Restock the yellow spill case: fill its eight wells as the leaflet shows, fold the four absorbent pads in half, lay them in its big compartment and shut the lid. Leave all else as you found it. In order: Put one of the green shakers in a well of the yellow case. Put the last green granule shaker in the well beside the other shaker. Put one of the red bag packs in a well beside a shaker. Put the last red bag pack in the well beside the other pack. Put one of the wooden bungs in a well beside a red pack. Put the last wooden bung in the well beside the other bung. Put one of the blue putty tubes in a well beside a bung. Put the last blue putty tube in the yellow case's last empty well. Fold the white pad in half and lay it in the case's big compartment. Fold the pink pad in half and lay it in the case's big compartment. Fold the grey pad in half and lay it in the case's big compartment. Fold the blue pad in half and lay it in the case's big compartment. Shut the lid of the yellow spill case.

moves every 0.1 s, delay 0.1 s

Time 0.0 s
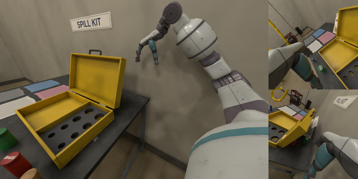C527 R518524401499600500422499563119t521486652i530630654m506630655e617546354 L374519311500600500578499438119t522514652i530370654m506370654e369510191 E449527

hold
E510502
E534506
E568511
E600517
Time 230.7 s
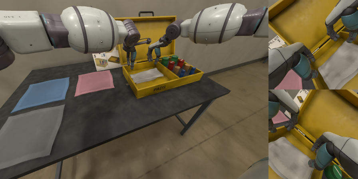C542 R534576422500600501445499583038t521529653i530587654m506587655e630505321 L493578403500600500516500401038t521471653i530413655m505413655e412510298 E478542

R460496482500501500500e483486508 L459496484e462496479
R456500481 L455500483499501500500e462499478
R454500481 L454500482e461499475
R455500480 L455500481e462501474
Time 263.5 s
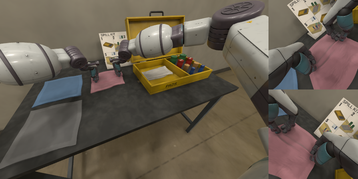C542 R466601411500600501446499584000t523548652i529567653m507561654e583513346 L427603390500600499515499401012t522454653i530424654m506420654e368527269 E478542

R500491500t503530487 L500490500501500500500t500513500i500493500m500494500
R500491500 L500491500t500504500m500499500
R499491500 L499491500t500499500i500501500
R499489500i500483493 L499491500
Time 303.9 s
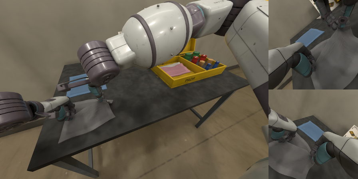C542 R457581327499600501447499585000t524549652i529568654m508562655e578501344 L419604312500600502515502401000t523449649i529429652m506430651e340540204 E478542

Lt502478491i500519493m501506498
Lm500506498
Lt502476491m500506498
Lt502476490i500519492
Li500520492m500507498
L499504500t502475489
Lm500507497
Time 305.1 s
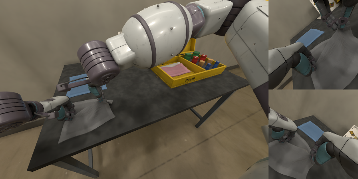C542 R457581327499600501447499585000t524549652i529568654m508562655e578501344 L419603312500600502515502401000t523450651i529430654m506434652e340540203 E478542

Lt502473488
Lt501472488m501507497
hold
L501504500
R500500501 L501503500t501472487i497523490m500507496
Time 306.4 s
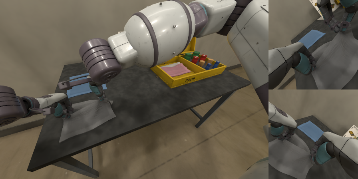C542 R459580327499600501447499585000t524549652i529568654m508562655e580501343 L418598312500600502515502401000t522448651i527431654m505436652e340539203 E478542

R502496503500498500500e506503499 L500480500499499500500
R502496503499498499500 L500478500499499500500t503472487
R501496503499498499500 L500478500499499500500m501508497e501488503
R501495503 L500478500499499500500t501471486e501486503
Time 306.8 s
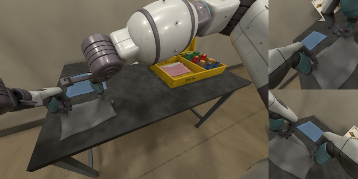C542 R459578329500600500445500584000t524549652i529568654m508562655e582501342 L418589312500600501517501401000t525449652i538433655m506437652e340536203 E478542

R502493503500499500500 L501477501499499500500m500508496
R503490504500499500500 L502477501499499500500t500470486m500508496
R503486505 L503476502499499500500
R503482505499499500500 L504475504
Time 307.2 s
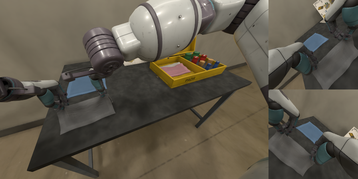C542 R460575330500600500444500583000t524549652i529568654m508562655e584499342 L419580312500600500518500402000t526449652i538433655m506438652e340531205 E478542

R504479505e511494495 L504474505
R504478506e511494495 L504474505
R506479507e512493494 L507475506
R509480508e514494493 L510477508
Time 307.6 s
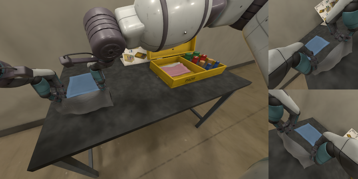C542 R462566332500600499443501582000t524549652i529568654m508562655e588496339 L420569314500600500519500402000t526449652i538433655m506437653e341527209 E478542

R515482512e521498492 L515480511
R521485515e526502491 L521484515
R525486518 L525486518
R527487519 L527488519e511486534
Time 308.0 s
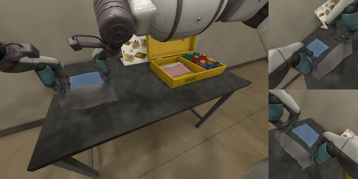C542 R469559338501600499443501582000t524549652i529568654m508562655e597495336 L427561320500600499519499402000t526449652i538433655m506437653e343522218 E478542

R526489518 L526489518e514486535
R524490516 L525489517e513488532
R518491513 L519492513e511491524
R512495509 L512495508
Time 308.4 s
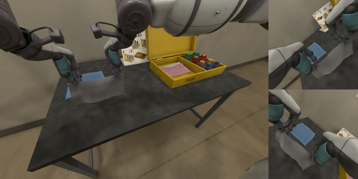C542 R479555345500600499443501582000t524549652i529568654m508562655e609498331 L438557327500600499518499402000t526449652i538433655m506437653e348517233 E478542

R506498504 L505498504
hold
hold
hold
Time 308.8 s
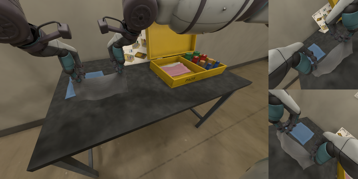C542 R482553347500600499443501582000t524549652i529568654m508562655e613498330 L440555329500600499519499402000t526449652i538433655m506437653e351515237 E478542

hold
hold
hold
L501499500
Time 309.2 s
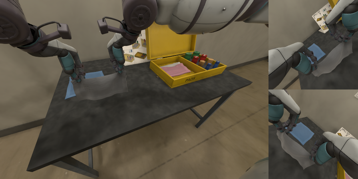C542 R482553346501600499443501582000t524549652i529568654m508562655e613498330 L440556329500600499519499402000t526449652i538433655m506437653e350515237 E478542

hold
hold
hold
B500498500
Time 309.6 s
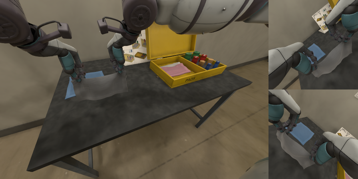C542 R482553346501600499443501582000t524549652i529568654m508562655e613498330 L440555329500600499519499402000t526449652i538433655m506437653e350515237 E478542

B500494500
B500486500
B500479500
R503500502500500501500 L503500501500500500500 B500472500
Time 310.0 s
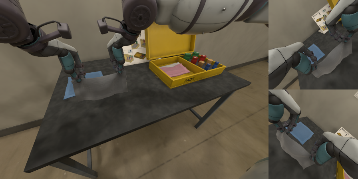C542 R482553347501600499443501582000t524549652i529568654m508562655e613498330 L441555329500600500519500402000t526449652i538433655m506437653e350515237 E478542

L502500501 B500468499
B500467499
B500469500
B500472500
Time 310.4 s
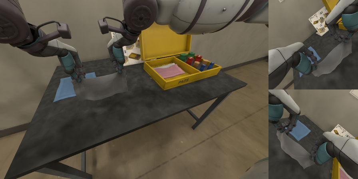C542 R482553347500600499443500582000t524549652i529568654m508562655e611498329 L440555329500600499519499402000t526449652i538433655m506437653e348515236 E478542

B500477500
B500485500
B500493500
hold
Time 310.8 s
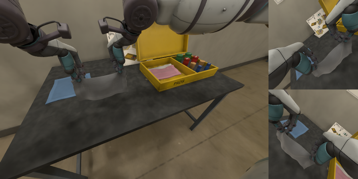C542 R482553347500600499443500582000t524549652i529568654m508562655e612498329 L440555329500600499519499402000t526449652i538433655m506437653e349515236 E478542

hold
hold
hold
hold
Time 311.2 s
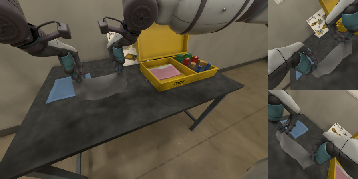C542 R482553347500600499443501582000t524549652i529568654m508562655e613498330 L440555329500600500519500402000t526449652i538433655m506437653e351515237 E478542

hold
hold
hold
hold
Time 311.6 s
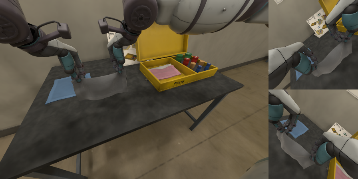C542 R482553347500600499443500582000t524549652i529568654m508562655e613498330 L440555329500600500519500402000t526449652i538433655m506437653e350515237 E478542

hold
hold
hold
hold
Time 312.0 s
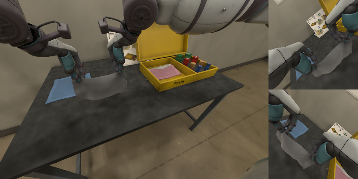C542 R482553347500600499443500582000t524549652i529568654m508562655e613498330 L440555329500600500519500402000t526449652i538433655m506437653e350515237 E478542

hold
R507500500 L507500500
R516500501 L517500501
R530500502 L531500502
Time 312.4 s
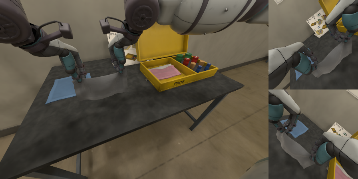C542 R484553347500600500443501582000t524549652i529568654m508562655e614498329 L442555329500600500519499402000t526449652i538433655m506437653e351515237 E478542

R541500503e540517479 L541500503e519489535
R547500503e544521475 L547500503e525487538
R548500503e543522472 L548499503e528487540
R547500502e541522470 L547500503e530489540
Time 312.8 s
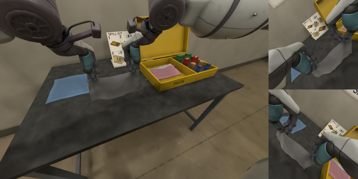C542 R500553348500600500443500582000t524549652i529568654m508562655e629504321 L459555330500600500519500402000t526449652i538433655m506437653e358511250 E478542

R546500503e539524469 L546500503e532489539
R546500503 L547500503e533490537
R547501504 L548501505e536492537
R548500508 L549501508e540492537
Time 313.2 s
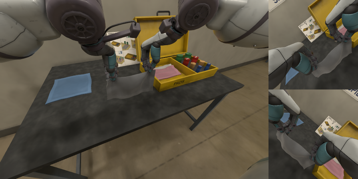C542 R520553349500600500443500582000t524549652i529568654m508562655e646515308 L478555331500600499519499402000t526449652i538433655m506437653e371507267 E478542

R549501511 L549502511e541492535
R549501514 L549501513e542493533
R549503515 L549502514e543495531
R548502515 L549502515e545496529
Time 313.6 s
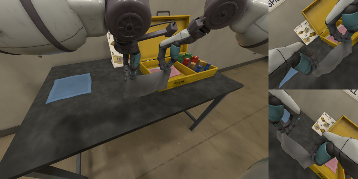C542 R540554354500600500443500582000t524549652i529568654m508562655e658526294 L499556336500600499519499402000t526449652i538433655m506437653e388504282 E478542

R549502515 L549502516e546498527
R549501515 L549502515e546498524
R549501516 L549501515e546497521
R549502516 L549502515e547498519
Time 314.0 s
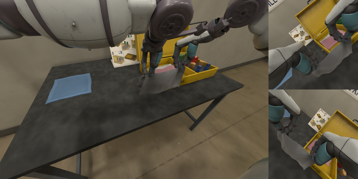C542 R561554361500600499443500582000t524549652i529568654m508562655e666535281 L519557343500600499519499402000t526449652i538433655m506437653e408502293 E478542

R548502515 L548502515e547500517
R546502515 L546502515e545500514
R542502515 L543502515
R538502515500500500500 L538502515
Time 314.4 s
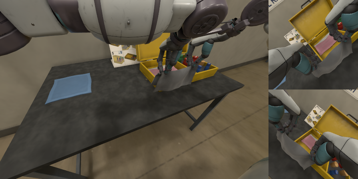C542 R581555367500600499443500582000t524549652i529568654m508562655e669542272 L539557349499600499519499402000t526449652i538433655m506437653e428501301 E478542

R535503515 L535503515
R534503515 L533504515e533503506
R531504516 L531505516e531501504
R524506517 L523506517
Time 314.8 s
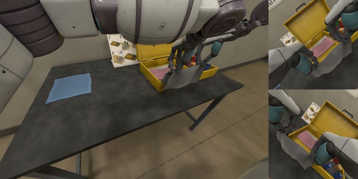C542 R595557374500600499443500582000t524549652i529568654m508562655e671546268 L554559356499600499519499402000t526449652i538433655m506437653e444503305 E478542

R514509519 L514508519
R502511522 L503510522
R495512524 L495512524
R492513523 L491513524
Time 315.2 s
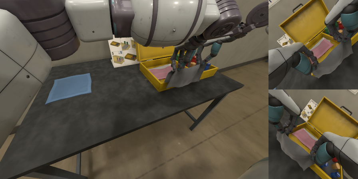C542 R600560382500600499443501582000t524549652i529568654m508562655e670544270 L559563364499600499519499402000t526449652i538433655m506437653e452505306 E478542

R491513522 L490514523e495509502
R492515522 L491515522e496509502
R492515522 L492515521e497510502
R492517521 L491516522e497510502
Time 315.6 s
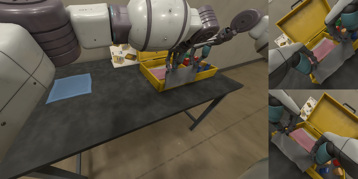C542 R597566392500600499443501582000t524549652i529568654m508562655e668540277 L555569374500600499518499402000t526449652i538433655m506437653e451509307 E478542

R490514522 L491514522
R491514521 L490513522
R491513521 L491513521
R491512521 L491511521
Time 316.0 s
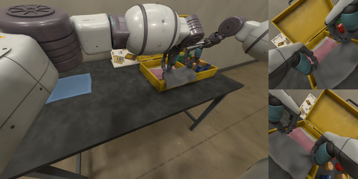C542 R593572401500600499443501582000t524549652i529568654m508562655e665536283 L551575383500600499519499402000t526449652i538433655m506437653e451514308 E478542

R491511521 L491511521
R491511521 L491511521
R492510520 L492510520
R494507516 L494508516e500516502
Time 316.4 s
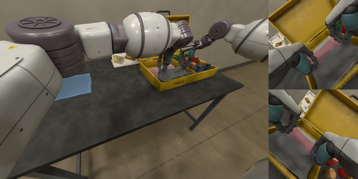C542 R589577410500600499443501582000t524549652i529568654m508562655e661532291 L548579392500600499518499402000t526449652i538433655m506437653e451519309 E478542

R496505510 L496505510e499517502
R499503504 L498502505
hold
hold
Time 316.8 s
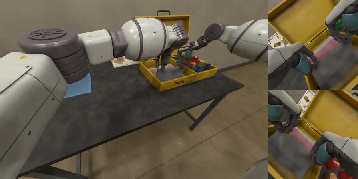C542 R588579413500600499443501582000t524549652i529568654m508562655e658530294 L546581396500600499519499402000t526449652i538433655m506437653e451524309 E478542

hold
hold
hold
R499500500 L499500500
R498500500 L498500499
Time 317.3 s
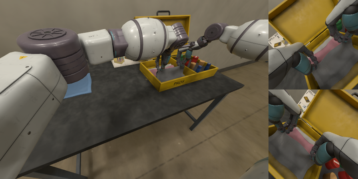C542 R587579413500600499443501582000t524549652i529568654m508562655e658530294 L546581396500600500519500402000t526449652i538433655m506437653e451524309 E478542

hold
hold
hold
R499501503 L499502503
R498503506 L498503506
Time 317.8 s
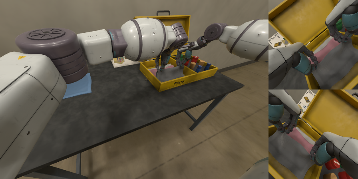C542 R587579413500600499443501582000t524549652i529568654m508562655e658530294 L546581395500600500519500402000t526449652i538433655m506437653e450524309 E478542

R496505511 L496506511
R495507514 L494507514
R494509515e492498513 L494509515
R493509515e491499513 L494509515
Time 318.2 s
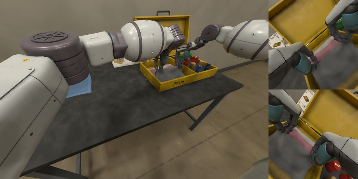C542 R585581417500600499443501582000t524549652i529568654m508562655e656528298 L544583399500600500519500402000t526449652i538433655m506437653e451526310 E478542

R494509514 L494508514
R495508513 L494508513
R496508511 L495508512
R496508511 L495509511
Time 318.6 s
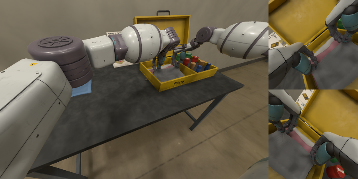C542 R583585423500600499443501582000t524549652i529568654m508562655e652527303 L542587405500600499518499402000t526449652i538433655m506437653e453529310 E478542

R496509510 L496509510
R496509510 L496509510
R497507508 L497507508e503501500
R497504506 L498504506
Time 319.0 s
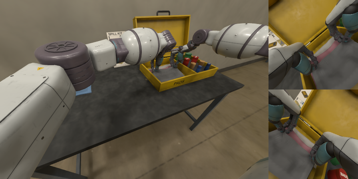C542 R581588428500600499443501582000t524549652i529568654m508562655e649526307 L540591410500600499518499402000t526449652i538433655m506437653e454532310 E478542

R499502503 L499501502
hold
hold
hold
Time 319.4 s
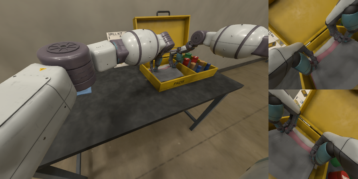C542 R580590429500600499443501582000t524549652i529568654m508562655e648526309 L539592411500600500518500402000t526449652i538433655m506437653e455532310 E478542

Rt501526488i500483492m499490494 Lt500474488i491518492m501505497
Rt499511496i500495497m498502498 Lt498490496i492507496m500496500
Rt498493500i500508500m498514500 Lt497509501i494493499m500486502
Rt497486502i499512501m499514500 L500499501t498517502i498488500m500484502
Rt497483502i500512501m499518500 Lt499519502i498488500m500484502
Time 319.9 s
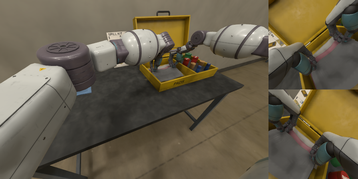C542 R580590429500600499443501582000t524549651i530570653m506566654e648526309 L539592411500600500519500402000t522449651i532429655m506432653e455532310 E478542

Rt499489501i500507501m500509500 Lt499513501i499491500m500492500
Rt500497500m500504500 Lt500504500i499498500m500497500
Lt500499500m500501500
Ri500499500
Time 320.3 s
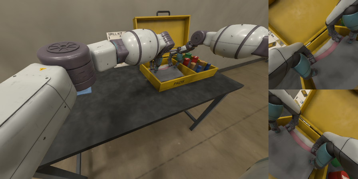C542 R580590429500600499443501582026t521534653i530581654m506581654e648526309 L539592411500600500519500402027t521466653i530419654m506418654e455532310 E478542

R500499500
hold
R500499500 L500499500
hold
hold
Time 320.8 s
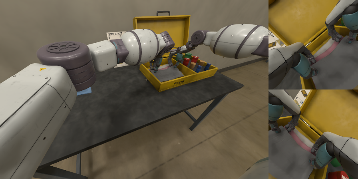C542 R580589429500600499443501582025t522535653i530580654m506581654e648526309 L539592411500600500519500402025t521465653i530419655m506419654e455532310 E478542

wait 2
R500494499 L500494499
R500488499 L500488499
R500482499 L500482499
R500481499 L501481499
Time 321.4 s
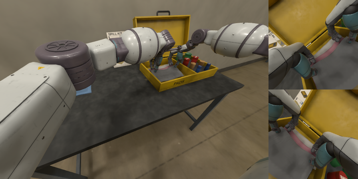C542 R580587429500600499443500582025t522535653i530580654m506581654e648526308 L539589411500600500519500402025t521465653i530419655m506419654e454530310 E478542

R500480500 L501481499
R501481500 L500482499
R501483500e500500500 L500482500e501487499
R500485499 L500485500
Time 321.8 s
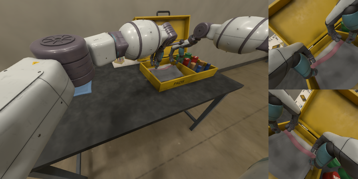C542 R581579429500600500443500582025t522535653i530580654m506581654e648524308 L539581411500600500519500402025t521465653i530419655m506419654e455527310 E478542

R500492499 L501491500
hold
L500500500
hold
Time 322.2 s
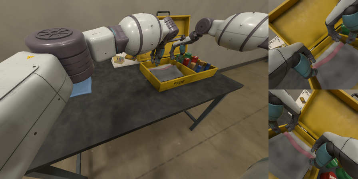C542 R581575429500600499443500582025t522535653i530580654m506581654e648524308 L539577411500600500519500402025t521465653i530419655m506419654e455524310 E478542

Rt500498500i500503500m500503500 L499500500t500502500i500498500m500498500
R496498499t500494500i500506500m500506500 L496499498t500505500i500495500m500495500
R491497497t500494500i500506500m500506500 L491497497t500507500i500493500m500493500
R483495494501499500500 L484494494501499500500
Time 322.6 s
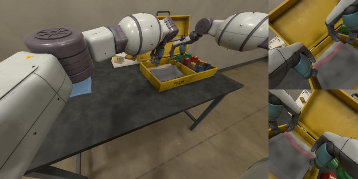C542 R580575429500600499443501582029t521533653i530583654m506583654e648524308 L539577410500600500519500402028t521467653i530418655m506417654e454524310 E478542

R477493492i500502500 L476492491
R469492489501499500500 L470492488501499500500e465494496
R465493488 L466493488e462493494
R459496486500499501500 L461496486500499500500e458494492
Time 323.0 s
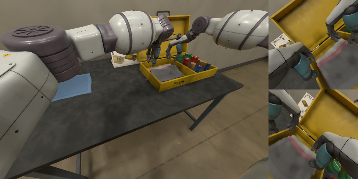C542 R571572425500600501443499582037t521529653i530587654m506587654e647522308 L530574407500600502520502402039t521472653i530412655m506412655e443522309 E478542

R455499485 L456498485e453496489
R452501484 L451500484e452499488
R450501484 L449501484e451499485
R450501484 L449501484
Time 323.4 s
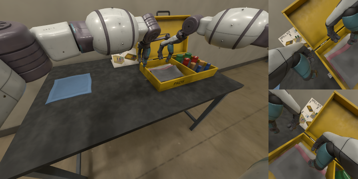C542 R553571419499600501442499581038t521529653i530587654m506587654e644520312 L512573401500600503520503402039t521472653i530412655m506412655e424520304 E478542

R450502483 L450501484
R451501483 L450500484e455500479
R450501484e479491517 L450501484e457498477
R450502484e477492518 L450501484e457501475
